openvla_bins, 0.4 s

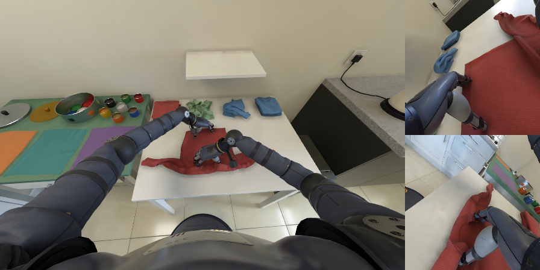R 27 148 697, 0 60 80, -100 5 -4, 96, tips 15 -12 123, 21 102 125, 4 106 125, -13 107 122, -28 104 102. L 5 -6 816, 1 60 80, -92 33 -24, 96, tips 15 12 123, 21 -105 125, 4 -106 125, -12 -107 122, -28 -104 103. Base. Camera 663, 0 -60 -80

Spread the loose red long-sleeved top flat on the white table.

129 146 114 128 128 128 255 128 128 128 128 128 128 128 129 128 128 128 128 128 128 128 128 128 128 128 128 128 255 128 128 128 128 128 128 128 128 128 128 128 128 128 128 128 128 128 128
